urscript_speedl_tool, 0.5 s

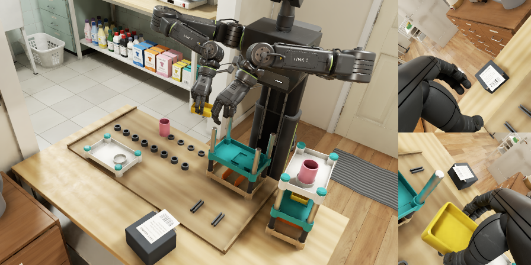R 55 690 1064, 0 100 0, -37 0 -93, 52, tips 12 7 104, 20 72 105, 5 72 105, -8 35 47, -18 35 43. L 106 562 818, 0 100 0, 77 0 64, 40, tips 13 -13 104, 20 -65 105, 5 -66 106, -9 -34 56, -18 -33 50. Base. Camera 1796, 3 61 80, 100 -6 0

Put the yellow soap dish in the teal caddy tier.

speedl(in_tool([0.221, 0.060, -0.008, 0.01, -0.01, 0.28]), a=5) # right
rq_move(138) # right
set_thumb([0.000, 0.000, 0.000]) # right
set_index([0.000, 0.000, 0.000]) # right
set_middle([0.000, 0.000, 0.000]) # right
set_ring([0.000, 0.000, 0.000]) # right
set_little([0.000, 0.000, 0.000]) # right
speedl(in_tool([-0.002, 0.001, 0.000, 0.00, 0.00, 0.00]), a=5) # left
rq_move(130) # left
set_thumb([0.000, 0.000, 0.000]) # left
set_index([0.000, 0.000, 0.000]) # left
set_middle([0.000, 0.000, 0.000]) # left
set_ring([0.000, 0.000, 0.000]) # left
set_little([0.000, 0.000, 0.000]) # left
set_base([0.000, 0.000, 0.000])
